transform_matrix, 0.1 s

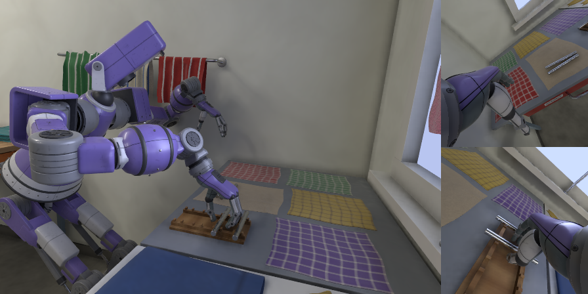R 613 -156 810, 0 0 -100, 100 -1 0, 31, tips 15 24 124, 21 70 125, 4 71 125, -13 71 122. L 415 328 953, 0 0 -100, -100 0 0, 96, tips 15 12 123, 21 -106 124, 4 -106 125, -13 -107 122. Base. Camera 778 -838 1157, -25 94 -21, 96 27 6
right matrix: 0.007 1.000 -0.002 0.613 1.000 -0.007 0.003 -0.156 0.003 -0.002 -1.000 0.810; gripper: 0.031; thumb: 0.015 0.024 0.124; index: 0.021 0.070 0.125; middle: 0.004 0.071 0.125; ring: -0.013 0.071 0.122
left matrix: 0.000 -1.000 0.000 0.415 -1.000 0.000 0.000 0.328 0.000 0.000 -1.000 0.953; gripper: 0.096; thumb: 0.015 0.012 0.123; index: 0.021 -0.106 0.124; middle: 0.004 -0.106 0.125; ring: -0.013 -0.107 0.122
base: 0.000 0.000 0.000

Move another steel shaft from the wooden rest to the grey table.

right matrix: 0.007 1.000 -0.001 0.613 1.000 -0.007 0.003 -0.156 0.003 -0.001 -1.000 0.807; middle: 0.004 0.070 0.125
